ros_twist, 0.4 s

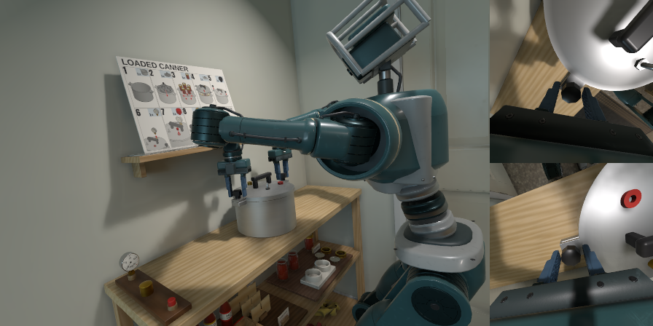R 476 -117 180, -1 0 -100, 8 100 -1, 42. L 476 173 178, 0 0 -100, -91 -40 0, 42. Base. Camera -151 789 397, 68 -73 -13, -74 -67 -12

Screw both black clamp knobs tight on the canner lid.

right_twist: {linear: {x: -0.002, y: 0.000, z: 0.001}, angular: {x: 0.00, y: 0.00, z: 0.10}}
right_gripper: {position: 0.002}
left_twist: {linear: {x: 0.001, y: 0.001, z: 0.002}, angular: {x: 0.00, y: 0.00, z: 0.09}}
left_gripper: {position: 0.002}
cmd_vel: {linear: {x: 0.000, y: 0.000}, angular: {z: 0.000}}
